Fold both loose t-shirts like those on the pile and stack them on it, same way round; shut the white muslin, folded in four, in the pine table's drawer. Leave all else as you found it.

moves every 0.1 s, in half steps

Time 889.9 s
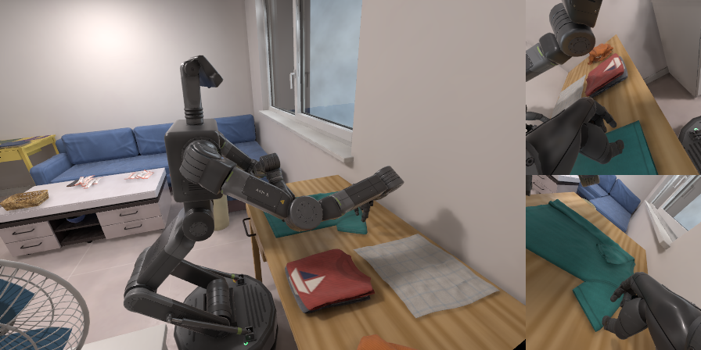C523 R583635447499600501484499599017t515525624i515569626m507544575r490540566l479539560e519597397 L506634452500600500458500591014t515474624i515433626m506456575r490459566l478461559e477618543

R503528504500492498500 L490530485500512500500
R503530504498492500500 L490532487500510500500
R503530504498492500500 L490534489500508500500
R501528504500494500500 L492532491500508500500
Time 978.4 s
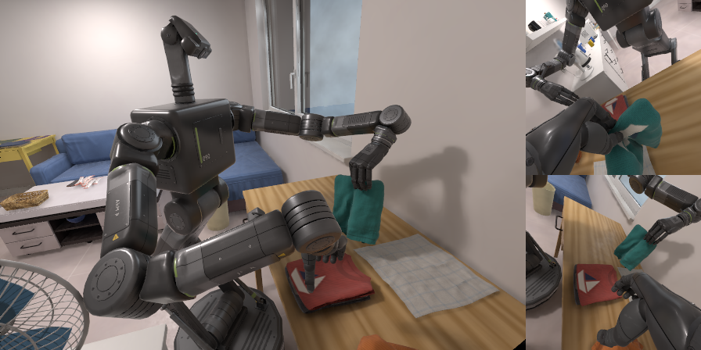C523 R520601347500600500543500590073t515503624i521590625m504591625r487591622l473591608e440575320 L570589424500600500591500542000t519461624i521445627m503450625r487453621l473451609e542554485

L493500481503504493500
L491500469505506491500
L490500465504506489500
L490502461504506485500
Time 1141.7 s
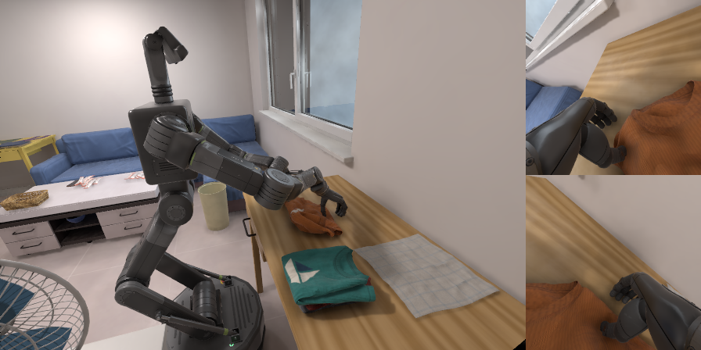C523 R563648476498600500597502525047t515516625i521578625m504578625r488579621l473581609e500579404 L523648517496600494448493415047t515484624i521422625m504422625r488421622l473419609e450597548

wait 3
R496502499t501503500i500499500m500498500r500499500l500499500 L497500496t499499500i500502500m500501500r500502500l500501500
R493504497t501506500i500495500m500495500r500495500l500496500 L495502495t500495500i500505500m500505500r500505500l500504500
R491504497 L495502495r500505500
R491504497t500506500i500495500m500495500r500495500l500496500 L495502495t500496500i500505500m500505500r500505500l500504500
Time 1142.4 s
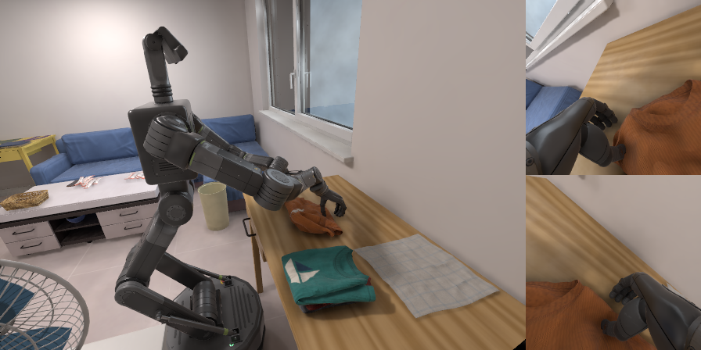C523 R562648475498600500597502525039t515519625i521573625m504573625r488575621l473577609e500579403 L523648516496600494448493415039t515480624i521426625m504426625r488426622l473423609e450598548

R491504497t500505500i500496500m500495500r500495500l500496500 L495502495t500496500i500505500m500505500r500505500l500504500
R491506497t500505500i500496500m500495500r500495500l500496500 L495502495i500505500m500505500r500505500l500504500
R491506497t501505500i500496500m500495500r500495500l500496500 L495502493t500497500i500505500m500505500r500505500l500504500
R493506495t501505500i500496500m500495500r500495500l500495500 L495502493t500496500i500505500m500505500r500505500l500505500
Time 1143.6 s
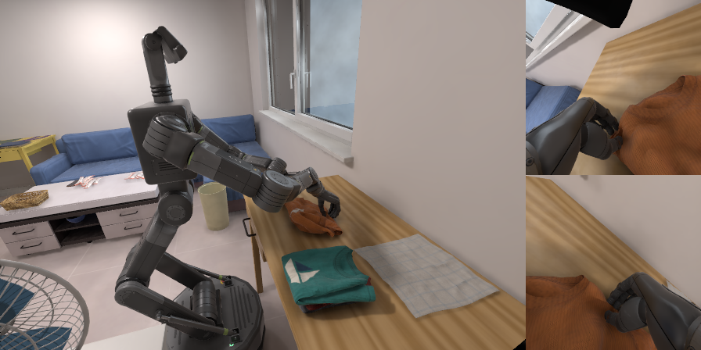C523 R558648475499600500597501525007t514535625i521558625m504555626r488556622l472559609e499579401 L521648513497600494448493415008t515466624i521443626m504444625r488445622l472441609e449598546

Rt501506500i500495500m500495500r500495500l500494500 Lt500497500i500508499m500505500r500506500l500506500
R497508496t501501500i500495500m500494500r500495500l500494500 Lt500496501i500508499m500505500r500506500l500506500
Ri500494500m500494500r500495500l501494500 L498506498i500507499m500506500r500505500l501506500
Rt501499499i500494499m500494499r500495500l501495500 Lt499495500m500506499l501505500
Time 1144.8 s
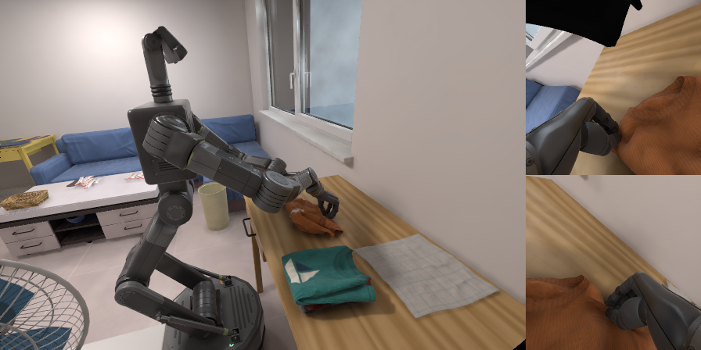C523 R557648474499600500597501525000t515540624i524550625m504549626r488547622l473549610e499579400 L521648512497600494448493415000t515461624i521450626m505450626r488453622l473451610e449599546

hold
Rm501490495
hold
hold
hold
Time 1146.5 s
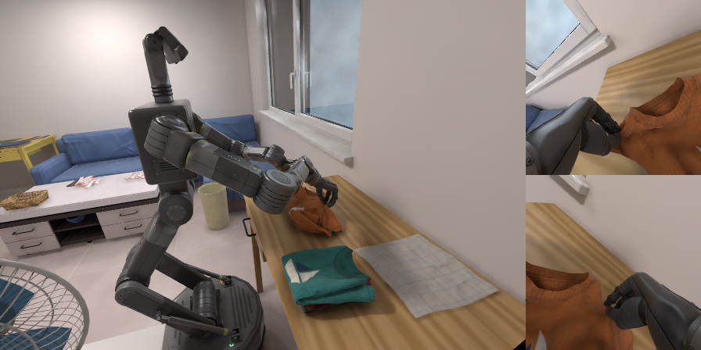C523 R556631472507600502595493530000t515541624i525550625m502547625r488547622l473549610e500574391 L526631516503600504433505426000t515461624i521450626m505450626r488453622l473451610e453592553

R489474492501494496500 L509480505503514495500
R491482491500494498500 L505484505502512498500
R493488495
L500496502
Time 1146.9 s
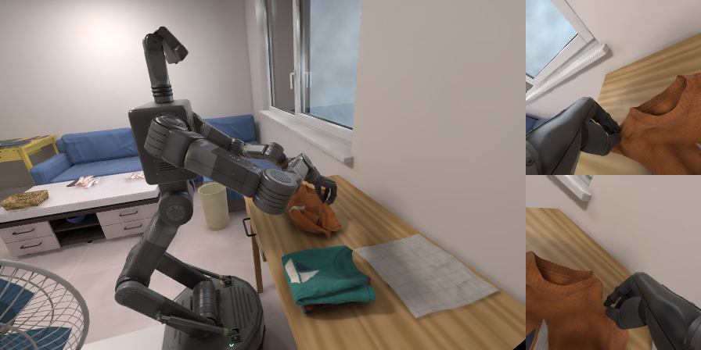C523 R554628471508600503594491533000t515541624i525550625m502547625r488547622l473549610e500572387 L527628517505600505428507431000t515461624i521450626m505450626r488453622l473451610e453590555

hold
R500498500
hold
hold
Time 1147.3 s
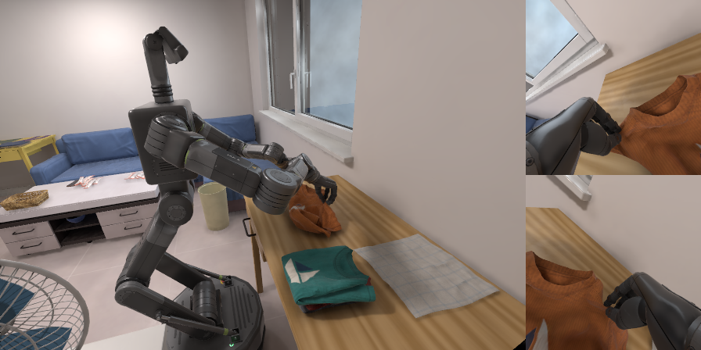C523 R554629471508600503594492533000t515541624i525550625m502547625r488547622l473549610e500572387 L527628517505600505428507431000t515461624i521450626m505450626r488453622l473451610e453590555

hold
hold
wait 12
R498496500 L498496500502502500500
R496486499502500498500 L500488502502506498500
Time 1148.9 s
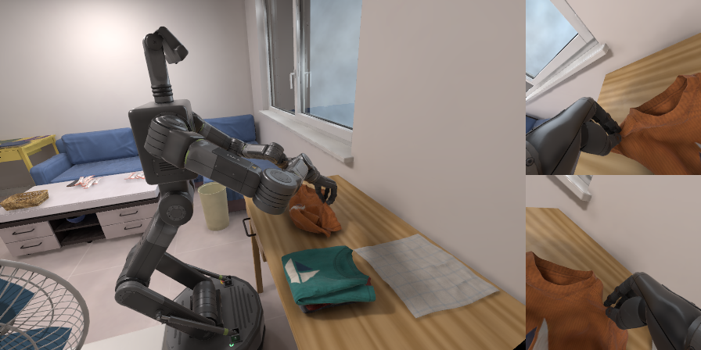C523 R554629471508600503594492533000t515541624i525550625m502547625r488547622l473549610e500572387 L527628517505600505428507431000t515461624i521450626m505450626r488453622l473451610e453590555

R495474497501498496500 L501478504502508498500
R495466495501498496500 L503472506501510496500
R493464497501496496500 L503470506503512495500
R493462497501496496500 L503468508503514495500
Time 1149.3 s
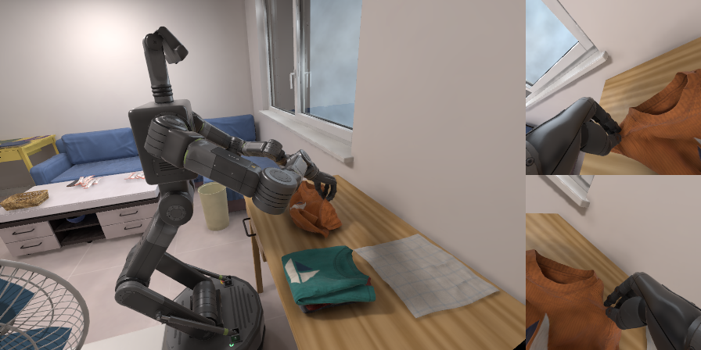C523 R554623470511599504593489534000t515541624i525550625m502547625r488547622l473549610e500570385 L528624518507600506424510436000t515461624i521450626m505450626r488453622l473451610e453588558

R493460497503496493500 L503464506503514495500
R493456497503496493500 L505462507503514495500e503478522
R493454495503496493500 L505460507503514495500
R493452495503498493500e504476485 L505458507503516495500
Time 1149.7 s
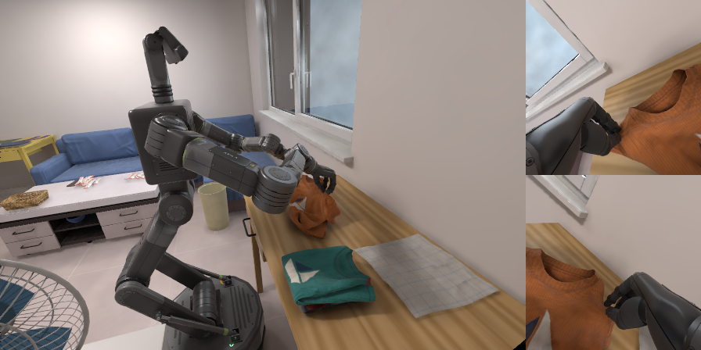C523 R553614470515599506592484537000t515541624i525550625m502547625r488547622l473549610e500567381 L530617519511599508418514444000t515461624i521450626m505450626r488453622l473451610e453584562

R493450495503496493500 L505454507503516493500
R493448497503496493500 L505452507505516493500
R493448497503496493500 L505452507505516493500
R495444497503496493500 L505448507503516491500
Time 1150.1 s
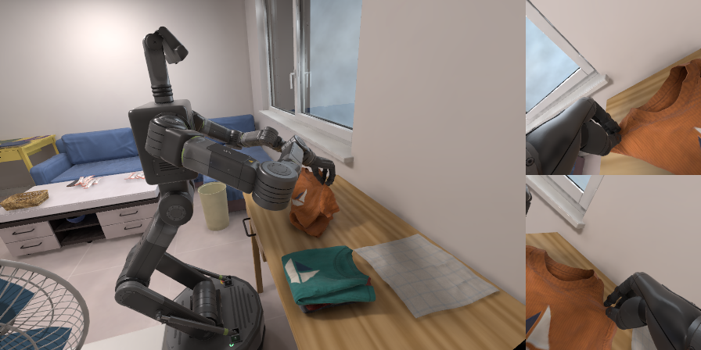C523 R552604469519598509590479538000t515541624i525550625m502547625r488547622l473549610e500563378 L531607520517598509413519455000t515461624i521450626m505450626r488453622l473451610e453580566

R497444496503496491500 L505448507503516491500
R497442496503496491500 L505444507503516491500
R499442496505496491500 L505444507505516491500e500470522
R500440498505496491500 L505444507505516491500
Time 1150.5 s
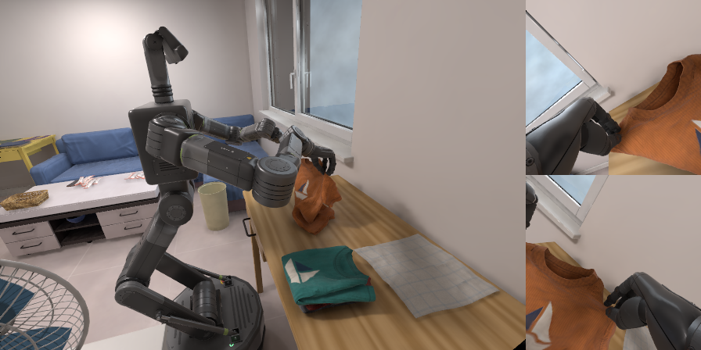C523 R552593468525596512587473540000t515541624i525550625m502547625r488547622l473549610e500559375 L533597522523597509410525465000t515461624i521450626m505450626r488453622l473451610e452575570

R498442498504496489500 L505442505502516489500
R498440498504496489500e500476488 L505440507502516489500
R500440498504496489500e500474488 L505440507502516489500
R500440498505496491500 L505438507502516489500
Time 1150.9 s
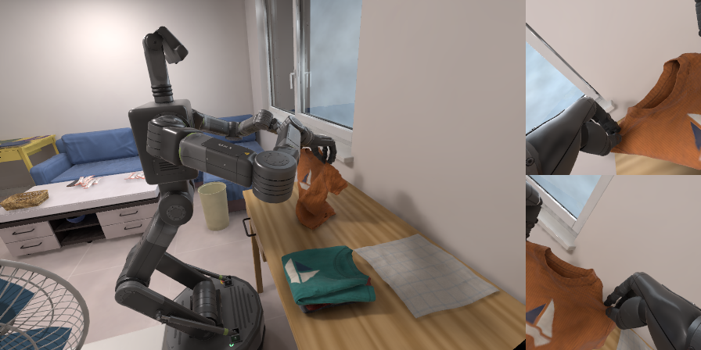C523 R553581468531594516584465542000t515541624i525550625m502548625r488547622l473549610e500555373 L535585523531595508408532476000t515461624i521450625m505450625r488453622l473451610e451570575

R502442498505496491500 L505438505502514488500
R502440498506496489500 L505438505502514488500
R502440498506496489500 L505438505502514488500
R500442498504496489500 L503440506502514489500
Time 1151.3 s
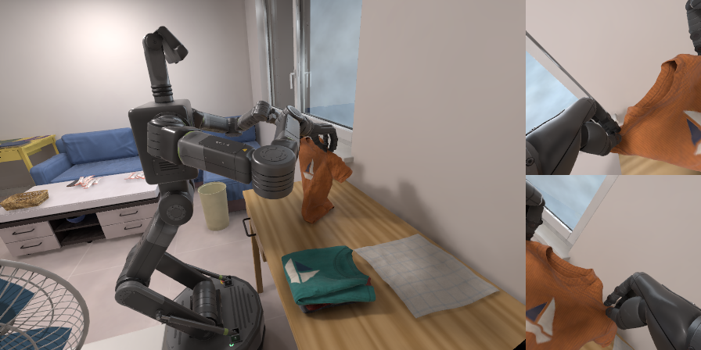C523 R554569468537591520580458542000t515541624i525550625m502548625r488547622l473549610e500551371 L537572524540592506409540486000t515461624i521450625m505450625r488453622l473451610e450566578

R500442500505496491500 L505438505502512489500e497472517
R502442500505496491500 L505438505500512488500e496472515
R502444498505498491500 L505440505500512488500e494476513
R502442498505498491500 L505440505500512490500
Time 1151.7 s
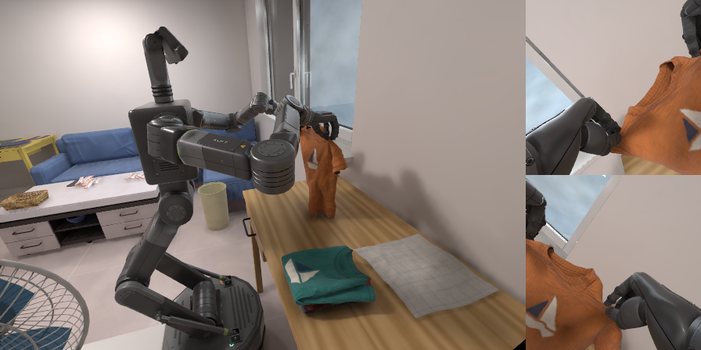C523 R555558468543587524576451543000t515541624i525550625m502548625r488547622l473549610e500548370 L538560525547588503412547495000t515461624i521450625m505450625r488453622l473451610e449560581

R500446498505498491500 L505442505500510490500
R502448498505496491500e499478494 L505444505500510490500
R502450500505496493500 L505446505500510490500
R502452500505498493500 L505448505501508492500
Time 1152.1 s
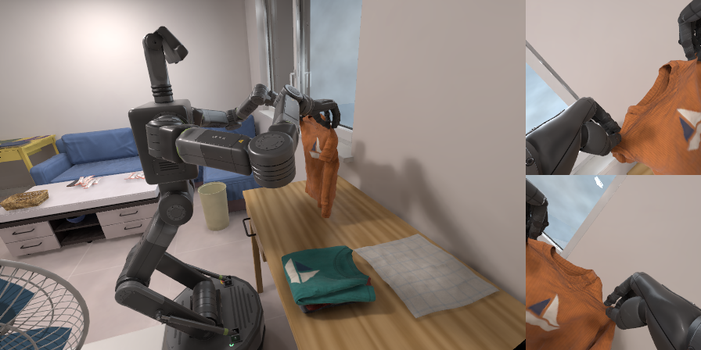C523 R555547468547584528572446543000t515541624i525550625m502548625r488547622l473549610e500544369 L540549526553585500415553501000t515461624i521450625m505451625r488453622l473451610e449556582

R502452500505498493500 L505448503499508492500
R502454500503498493500 L504450501499508492500
R502458500503498493500 L505454503499508492500
R500462500503498495500 L503458504501506492500
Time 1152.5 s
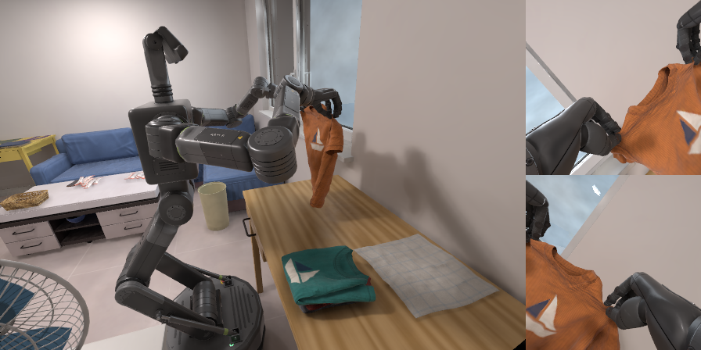C523 R556538468550581531569441542000t515541624i525550625m502548625r488547622l473549610e500541370 L542539527557582496418557505000t515461624i521450625m505451625r488453622l473451610e450553583

R500462500503498495500 L503460504499506492500i498519491
R500466500503498495500 L502462502499506494500
R500470498 L502466502499504496500
R500480498502500498500 L500480500
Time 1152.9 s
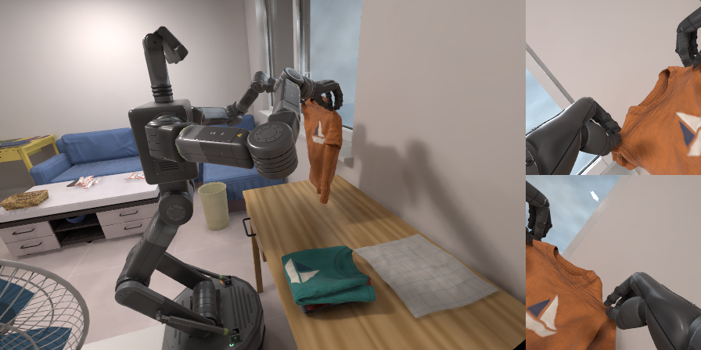C523 R557532468552579533567439542000t515541624i525550625m502548625r488547622l473549610e501539370 L543532527560579493421561508000t515461624i521451625m505451625r488453622l473451610e450551583

L498492500500500498500
hold
hold
hold
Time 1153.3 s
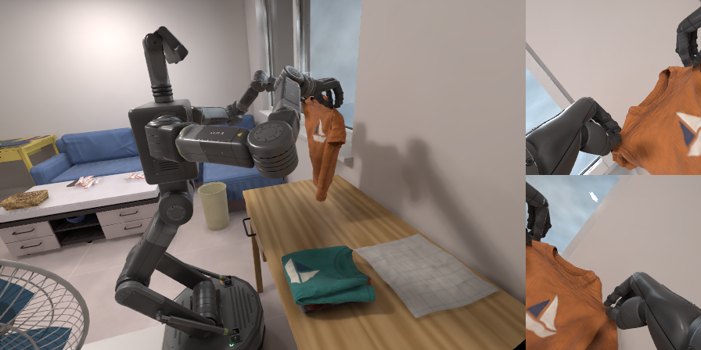C523 R557531468552579533567438542000t515541624i525550625m502548625r488547622l473549610e501539370 L543531527561579493422561508000t515461624i521451625m505451625r488453622l473451610e450550583

hold
hold
hold
hold
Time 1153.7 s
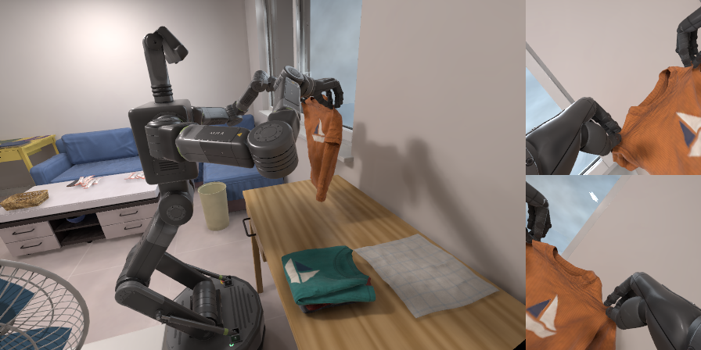C523 R557531468552579533567438542000t515541624i525550625m502548625r488547622l473549610e501539370 L543531527561579493422561508000t515461624i521451625m505451625r488453622l473451610e450550583

hold
hold
hold
hold
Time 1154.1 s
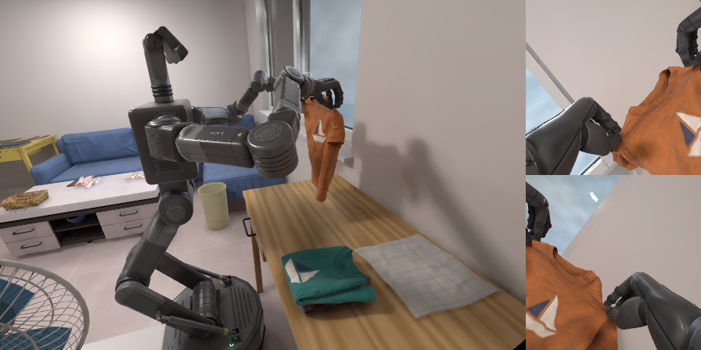C523 R557531468552579533567438542000t515541624i525550625m502548625r488547622l473549610e501539370 L543531527561579493422561508000t515461624i521451625m505451625r488453622l473451610e450550583

hold
hold
hold
hold
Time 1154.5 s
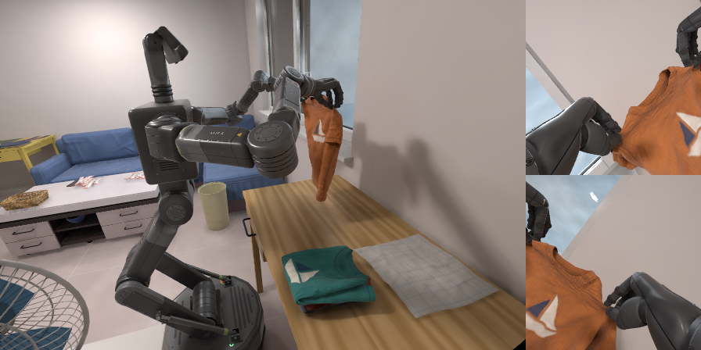C523 R557531468552579533567438542000t515541624i525550625m502548625r488547622l473549610e501539370 L543531527561579493422561508000t515461624i521451625m505451625r488453622l473451610e450550583

hold
hold
hold
hold
hold
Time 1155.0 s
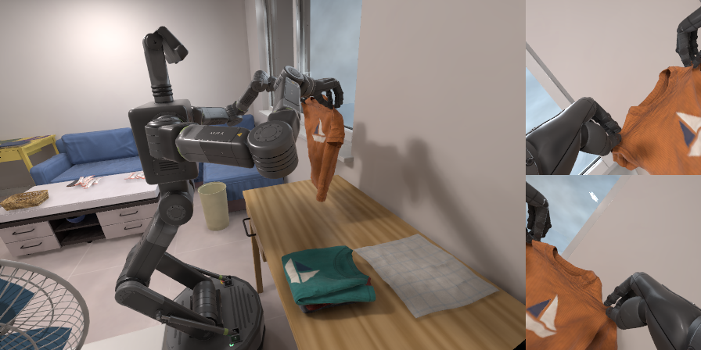C523 R557531468552579533567438542000t515541624i525550625m502548625r488547622l473549610e501539370 L543531527561579493422561508000t515461624i521451625m505451625r488453622l473451610e450550583

hold
hold
hold
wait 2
R508498501 L509498503
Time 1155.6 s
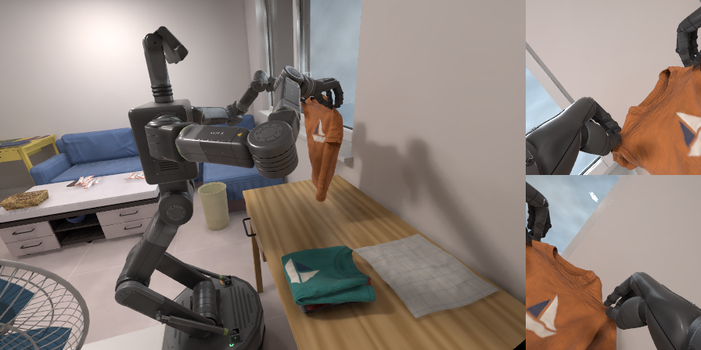C523 R557531468552579533567438542000t515541624i525550625m502548625r488547622l473549610e501539370 L543531527561579493422561508000t515461624i521451625m505451625r488453622l473451610e450550583

R521498505500500498500 L521498507
R532500507 L532498509e509494494
R538500508 L534500511
R540500508e509498517 L538500510502500498500
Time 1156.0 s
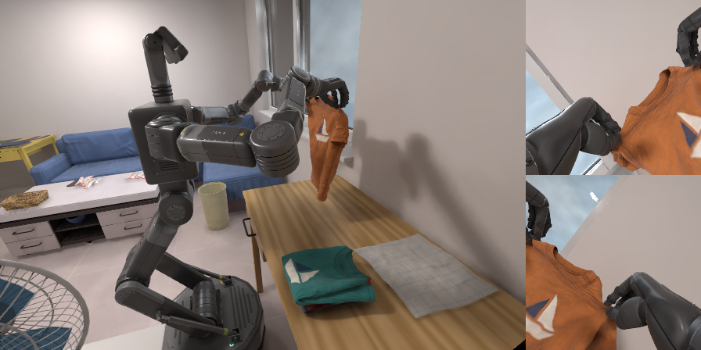C523 R563531470552579533566438542000t515541624i525550625m502548625r488547622l473549610e502539373 L549531529561579493421561508000t515461624i521451625m505451625r488453622l473451610e452550581

R542500507502500498500e506496513 L540500512
R542500507e509500521 L542502511500500498500
R546502509e509502521 L545502513500500498500
R548506510 L547508513500500498500
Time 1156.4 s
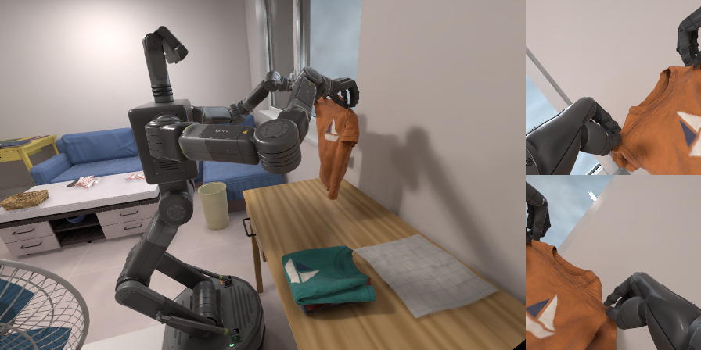C523 R572532472553578533566438542000t515541624i525550625m502548625r488547622l473549610e504539377 L558532531562579493422562508000t515461624i521451625m505451625r488453622l473451610e456550579

R548504510502500498500 L547502515499500496500
R546506509 L547504513
R546508509501500496500 L545506513499500496500
R546506511 L544508511
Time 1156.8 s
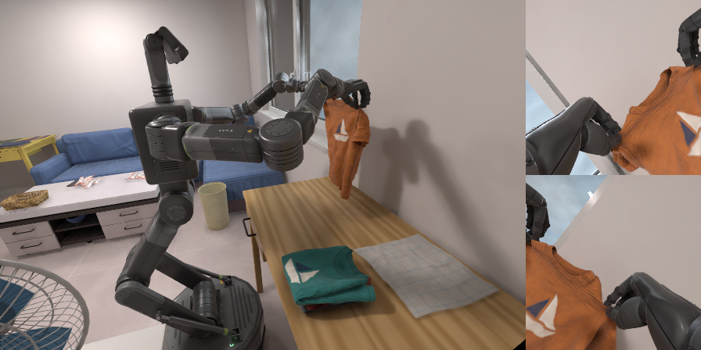C523 R583534474554577534565436541000t515541624i525550625m502548626r488547622l473549610e506540382 L569534534563577493423563508000t515461624i521451625m505451625r488453622l473451610e460550575

R544508509502500498500 L543510513501500496500
R540512510502500498500 L542512511
R540518508 L540516512
R536522508501500496500 L536520508499500496500
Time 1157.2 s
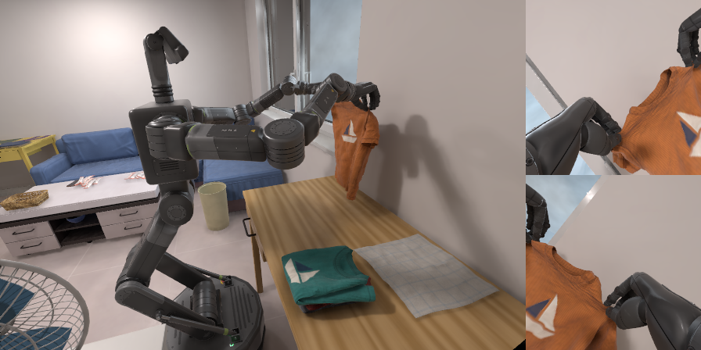C523 R592537477555576535565435541000t515541624i525550625m502548626r488547622l473549610e508541388 L578537536564576493424564509000t515461624i521451625m505451625r488453622l473451610e463550571

R534522507 L532524509
R530524507502502498500 L530526507
R527522506504502497500e505506521 L526522508499500496500
R523520504 L521520507
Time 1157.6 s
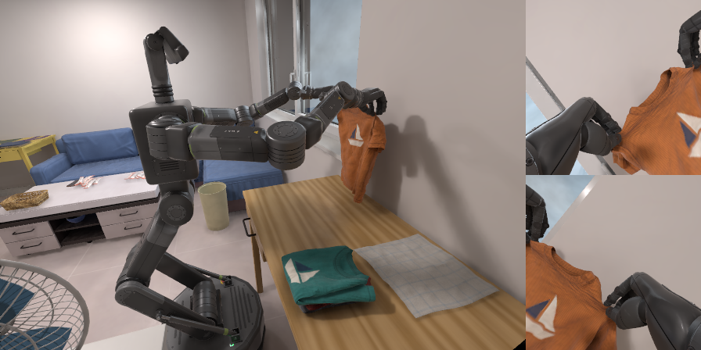C523 R599542478556575535564434540000t515541624i525550625m502548626r488547622l473549610e509543392 L585542538566575492425566508000t515461624i521451625m505451625r488453622l473451610e466551567

R517516503502500498500 L517520505
R504520501 L506522501
R496526499498500500500 L494526499e496510503
R489532496 L488530498500498502500
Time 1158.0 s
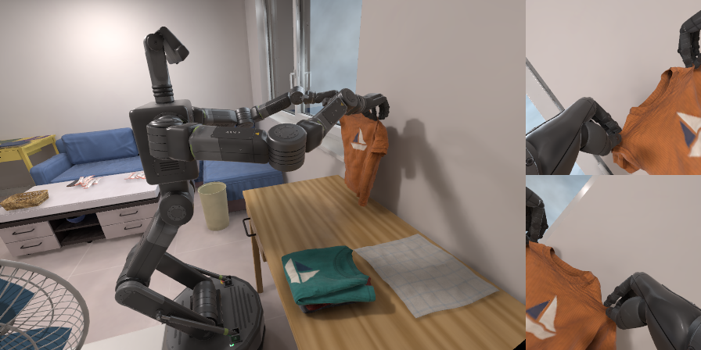C523 R602547479556575535563433539000t515541624i525550625m502548626r488547622l473549610e509545393 L587548539566575492426566508000t515461624i521451625m505451625r488453622l473451610e466554566

R485532496 L485530496
R483538495498500502500 L483536495500500502500
R483536495 L481536497500500502500
R479538495498500502500 L479538497501500504500
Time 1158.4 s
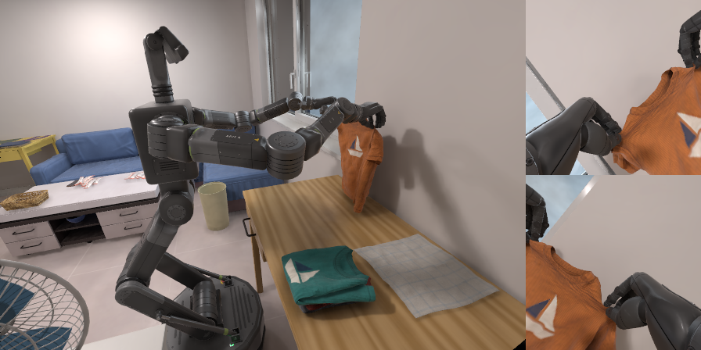C523 R599555478556576535564435540000t515541624i525550625m502548626r488547622l473549610e508550391 L584555538565576493425565508000t515461624i521451625m505451625r488453622l473451610e464558568

R477538496 L477538496
R475538494498500502500 L475540494
R472538492 L470538493500500502500
R468538491498500502500 L466538493
